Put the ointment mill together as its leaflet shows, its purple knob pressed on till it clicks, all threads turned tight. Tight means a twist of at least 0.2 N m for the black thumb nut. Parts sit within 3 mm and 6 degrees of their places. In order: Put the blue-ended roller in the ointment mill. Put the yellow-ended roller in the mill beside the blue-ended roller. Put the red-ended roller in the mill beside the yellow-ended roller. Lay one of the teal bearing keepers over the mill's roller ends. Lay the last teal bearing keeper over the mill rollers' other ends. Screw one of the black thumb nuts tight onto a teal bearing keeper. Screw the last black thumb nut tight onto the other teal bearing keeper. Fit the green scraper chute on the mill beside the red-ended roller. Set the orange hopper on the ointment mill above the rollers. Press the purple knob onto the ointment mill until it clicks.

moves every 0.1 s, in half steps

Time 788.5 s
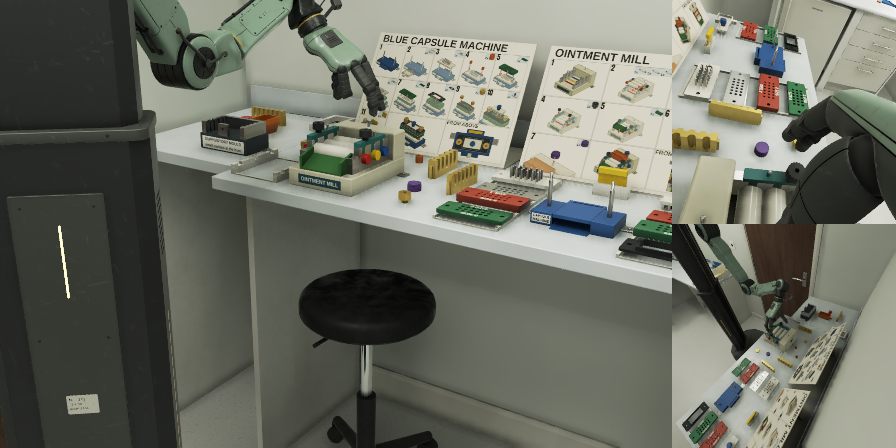C520 R510589684522595521558504419115t519487648i531625649m509626650r486549579e430559628

R496502509 B540500527
B548501536
B553501543
R497500501 B556501547
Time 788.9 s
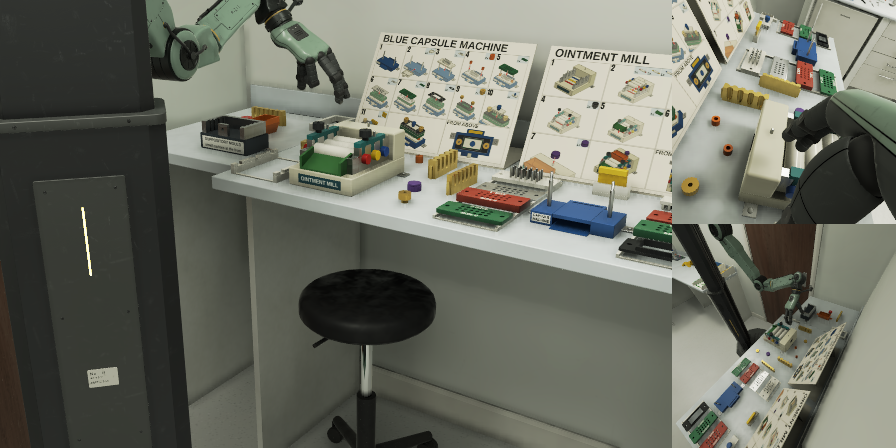C520 R490590718519596523568504427115t519487648i531625649m509626650r486549579e418559651

B555501548
B553501549
B549501546
B543500540
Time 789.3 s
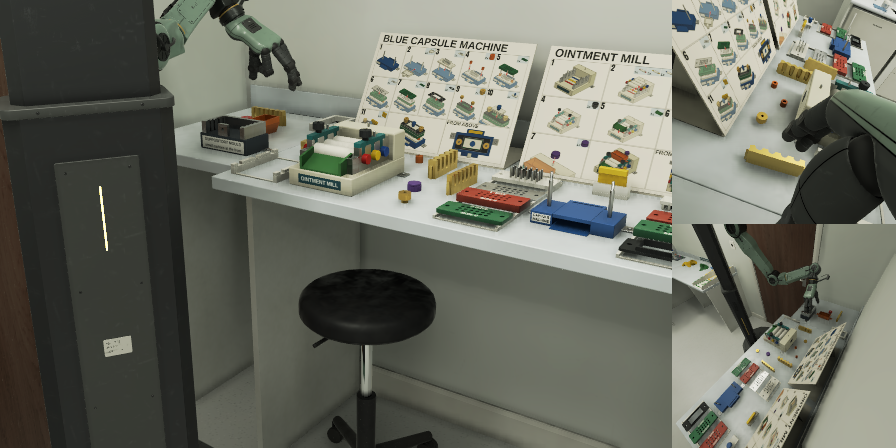C520 R460590754516596525579503438115t519487648i531625649m509626650r486549579e399559676

B534500532
B524499524
B513499514
R505496493
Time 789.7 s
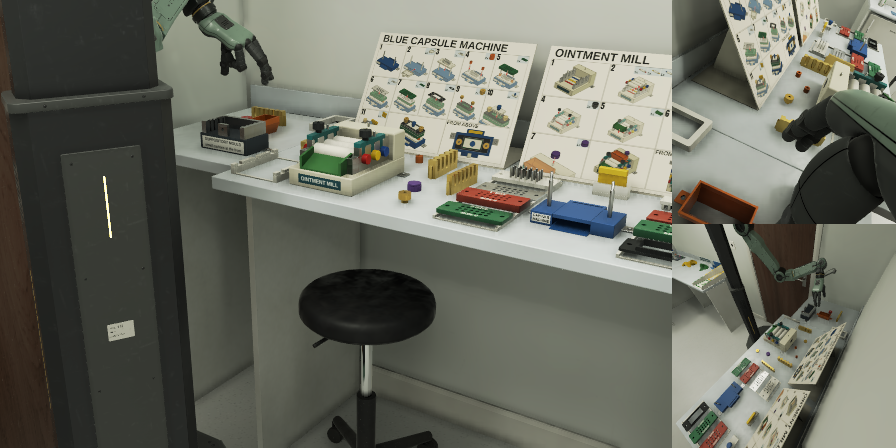C520 R444590769514596526583503444115t519487648i531625649m509626650r486549579e389559687

hold
R504498495
hold
hold
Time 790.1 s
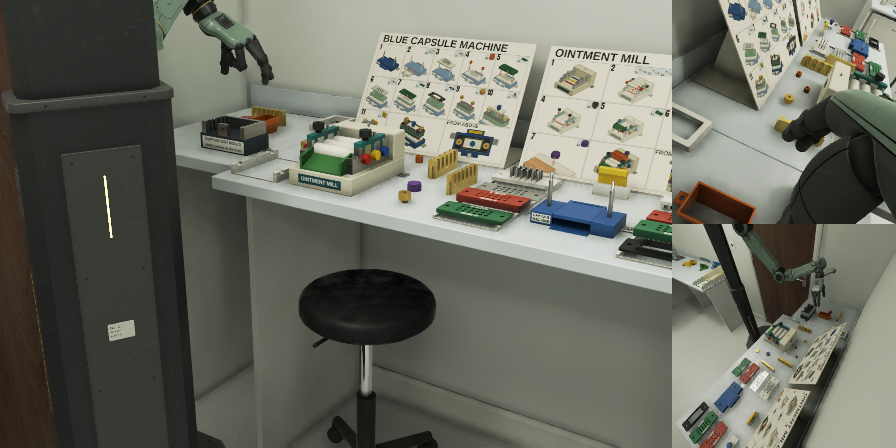C520 R444589768514596526583504444115t519487648i531625649m509626650r486549579e389559687

hold
R500500500
hold
hold
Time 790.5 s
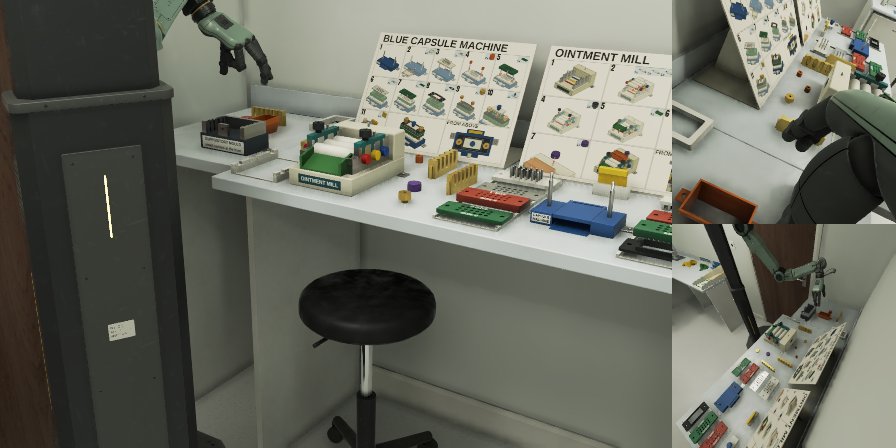C520 R444590768514596526583504444115t519487648i531625649m509626650r486549579e389559687

hold
R507520516498500499500t500503501i500494501m500496500 B500500500
R517542528t500506501i500490501m500493500
R521564534496500499500t500509501i500489500m500490500
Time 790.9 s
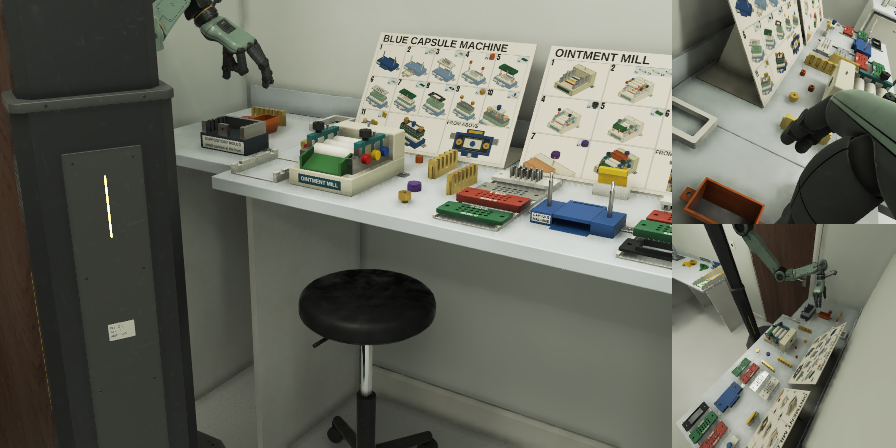C520 R445594771514596525583503444111t520490648i531619650m508622650r486549579e390558689

R520576531494500498500t500510500i500490500m500490500
R515566523t500510500i500490500m500490500
R509548514501500498500t500511500i500490500m500490500
R504526506t500511500i500490500m500489500
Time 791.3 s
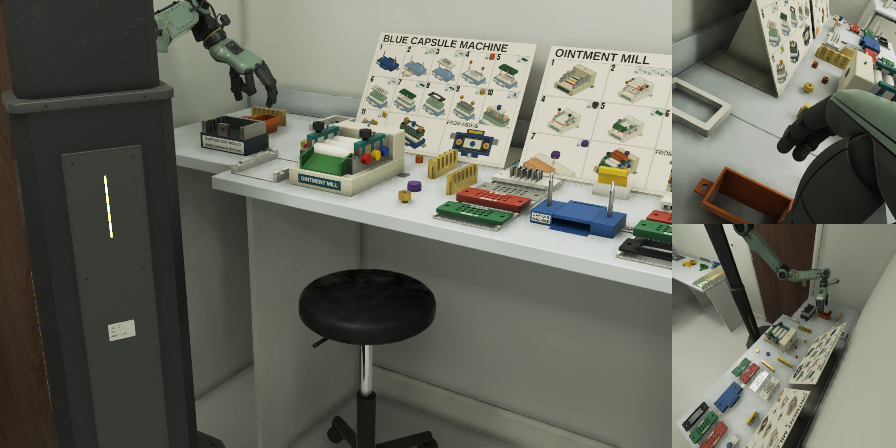C520 R449608777515596522583500444085t520503649i531605650m508609650r486549579e392554694

Rt500511500i500496500m500489500
R500498500500500500500t500504500i500495500m500495500
Rt500503500m500496500
R500500500t500499500i500499500m500499500
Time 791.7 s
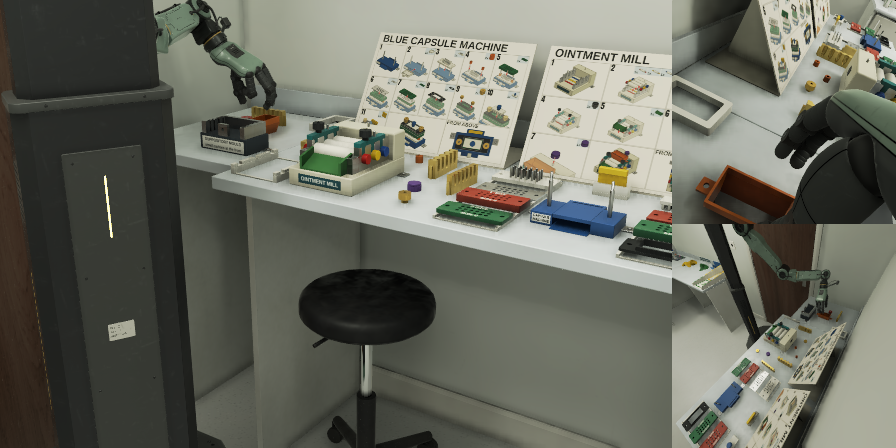C520 R449609777515596523583500444067t520512649i531598650m508599650r486549579e392553694

Rt500506500i500498500m500496500r500500499
R502508501t500501500i500499500m500499500r500500501
R504524506t500504500i500498500m500498500r500500501
R507538509t500499500i500501500m500501500
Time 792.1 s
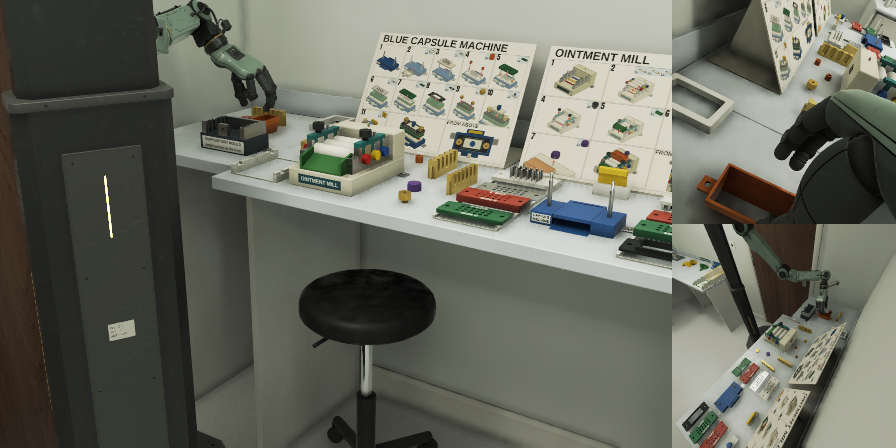C520 R450611777515596523583500444062t520515649i531597650m508597650r486549580e392552695

R507544509500502500500i500501500
R507544509t500499500
R507538509
R504526506
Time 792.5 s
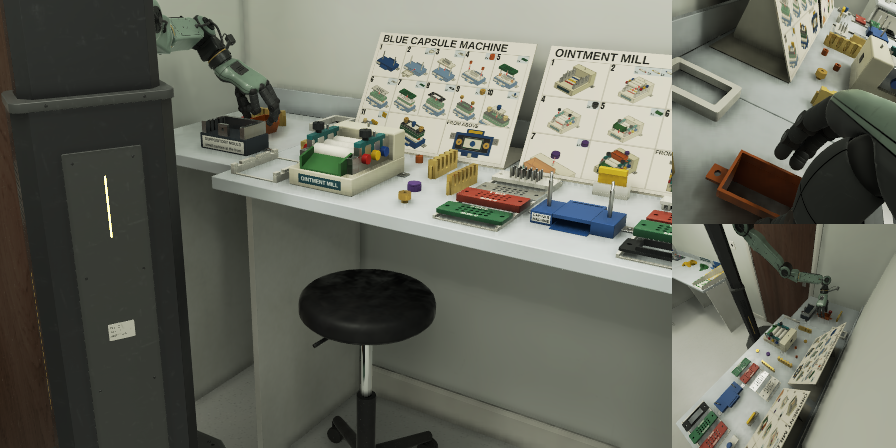C520 R451621780516596522582500443064t520515649i531597650m508598650r486549580e394548700

hold
hold
hold
hold
